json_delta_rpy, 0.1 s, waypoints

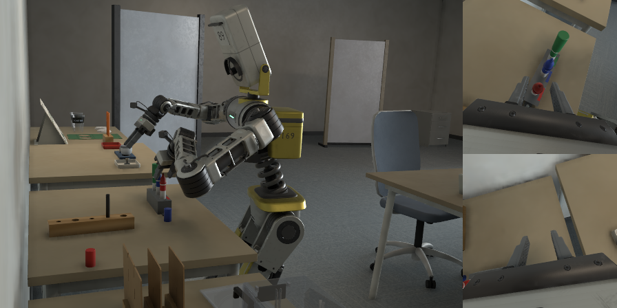R 467 -321 201, 63 11 -77, 17 -99 0, 44. L 343 -55 135, 29 -61 -74, -90 -43 0, 44. Base. Camera 447 1745 547, -19 -97 -18, -98 18 4

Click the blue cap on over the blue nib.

{"right": {"position": {"x": -0.2, "y": 0.8, "z": -0.4}, "rotation": {"roll": 0.0, "pitch": 0.0, "yaw": 0.3}}, "left": {"position": {"x": -1.5, "y": 15.0, "z": 10.7}, "rotation": {"roll": 0.1, "pitch": -0.1, "yaw": 0.0}}}
